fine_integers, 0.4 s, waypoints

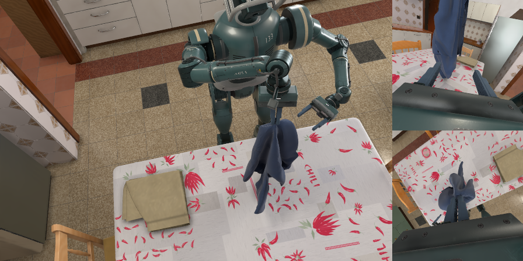R 518 -64 565, 26 -5 -96, -31 -95 -4, 4. L 386 164 259, 37 -93 -5, -93 -37 2, 77. Base. Camera 997 -340 1404, -52 2 -85, 22 97 -11
51767,-6441,56494,30706,-4946,4190,410,38642,16442,25928,15303,-10148,14392,7676,0,0,0

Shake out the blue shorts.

51716,-6357,56600,30766,-3394,4247,0,38555,16046,25459,14568,-10394,14661,7730,1,2,-1
